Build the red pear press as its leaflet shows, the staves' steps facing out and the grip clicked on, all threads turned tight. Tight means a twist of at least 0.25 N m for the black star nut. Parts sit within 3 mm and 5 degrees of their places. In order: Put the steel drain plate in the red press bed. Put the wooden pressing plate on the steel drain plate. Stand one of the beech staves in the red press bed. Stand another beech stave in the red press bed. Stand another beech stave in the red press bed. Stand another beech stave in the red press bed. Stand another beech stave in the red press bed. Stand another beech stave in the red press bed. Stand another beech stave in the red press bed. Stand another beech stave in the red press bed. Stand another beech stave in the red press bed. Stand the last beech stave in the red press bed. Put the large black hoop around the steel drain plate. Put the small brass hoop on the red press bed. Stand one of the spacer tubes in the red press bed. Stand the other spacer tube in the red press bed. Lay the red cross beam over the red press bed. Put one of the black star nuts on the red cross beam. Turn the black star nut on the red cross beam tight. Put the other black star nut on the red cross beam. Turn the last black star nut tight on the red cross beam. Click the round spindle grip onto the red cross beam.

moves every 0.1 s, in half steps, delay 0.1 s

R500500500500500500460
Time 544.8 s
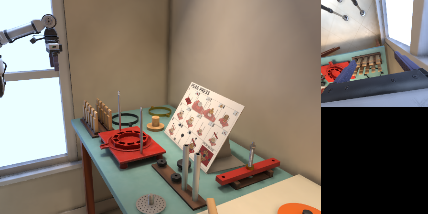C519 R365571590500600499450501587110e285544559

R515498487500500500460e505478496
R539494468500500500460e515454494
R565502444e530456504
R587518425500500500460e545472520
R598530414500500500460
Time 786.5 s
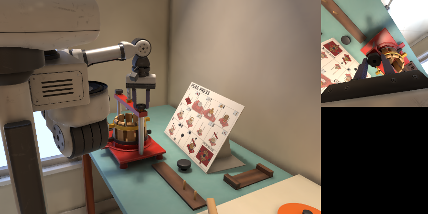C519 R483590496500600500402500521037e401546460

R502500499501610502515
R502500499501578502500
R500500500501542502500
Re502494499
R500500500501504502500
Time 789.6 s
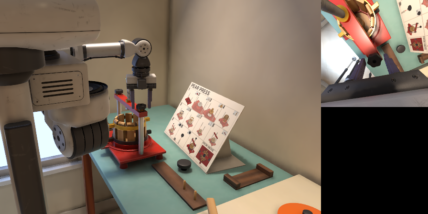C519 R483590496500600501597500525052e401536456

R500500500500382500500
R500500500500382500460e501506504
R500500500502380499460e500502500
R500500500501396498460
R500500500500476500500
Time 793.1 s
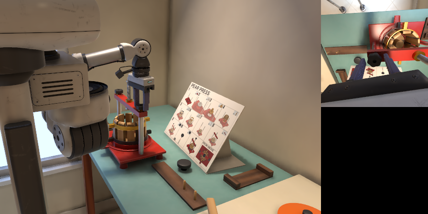C519 R483590496501600500439500579052e401552461

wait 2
R500500500500452500500e501480496
R500500500500404500500
R500500500499382498500
R500500500499382498500
R500500500499382498500
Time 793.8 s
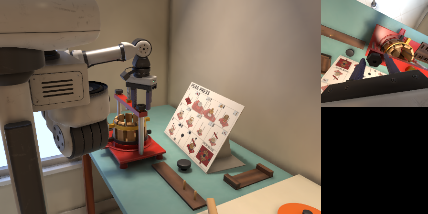C519 R483590496500600500407500536052e401547460

R500500500502382499500
R500500500502380499500
R500500500499380498500e502458485
R501500502499382498500
R500500500501382498500e499492496
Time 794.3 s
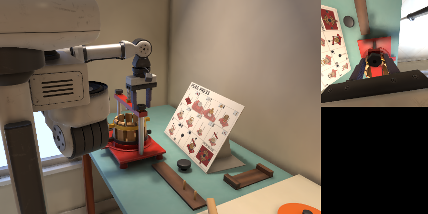C519 R483590496500600500424500435052e401538457

R500500500501382498500
R500500500499382498500e499508502
R500498500500382500500e500500500
R500500500501380498500e498506501
R498500501502380499500e498500499
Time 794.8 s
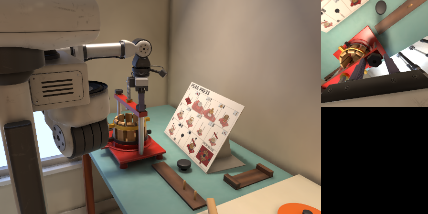C519 R483590496500600500520500402052e401536456

R500500500499382498500e499496498
R500500500499382498500e500500500
R500500500502382499500e501494498
R500500500502382499500e501504502
R500500500499382498500e500498500
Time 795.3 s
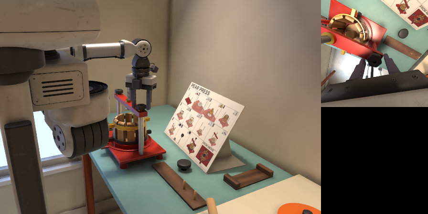C519 R483590496500600500596500471052e401536456

R500500500499380498500e499506502
R500500500500380500500e500498500
R502500499502382499500e500500500
R500500500502382499460e500500500
R500500500499382498460
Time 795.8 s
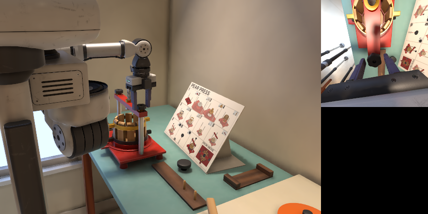C519 R483590496500600500571500571052e401536456

R500500500499398498460
R500500500500476500500
R500500500500564500500
R500500500500610500460e494546516
R500500500501620502490
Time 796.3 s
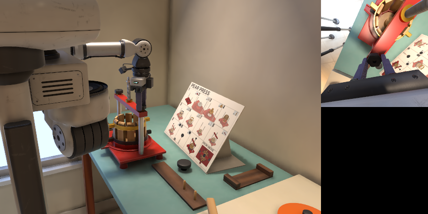C519 R483590496500600500536500593037e401535456

R500500500499622502490
R500500500499622502490
R500500500499622502500
R500500500499620502500
R500500500501620502500e502500501
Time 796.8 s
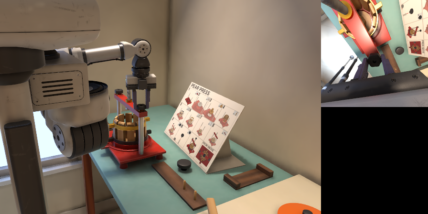C519 R483590496501600500599499511037e400545459

R501500502501620504500
R501500502501620504500e505496503
R501500502501620504500e504492501
R501500502501622504500
R501500502503622503500e502494499
